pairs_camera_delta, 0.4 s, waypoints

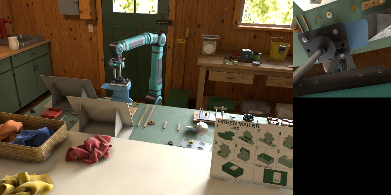R -229 -159 2000, -2 91 41, -97 -11 21, 22. Base. Camera 967, 2 -91 -41

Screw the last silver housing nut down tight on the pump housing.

position x=-3 y=+0 z=+0 rotation rx=+1.0 ry=-43.9 rz=-20.1 grip=+6 | base forward=+0 left=+0 turn_left=+0.0
